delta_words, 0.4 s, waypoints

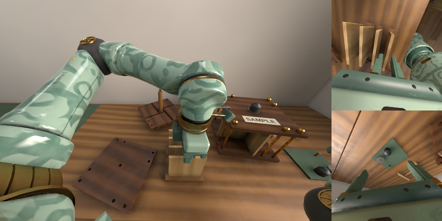R 583 313 172, 21 94 27, -81 1 59, 110. L 61 295 182, -1 100 0, -1 0 -100, 22. Base. Head 36 37. Camera 1216, 0 60 80, 100 0 0

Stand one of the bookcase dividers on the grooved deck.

R right 0 L right 1 down 85 away 1 tipaway 0 B500500500
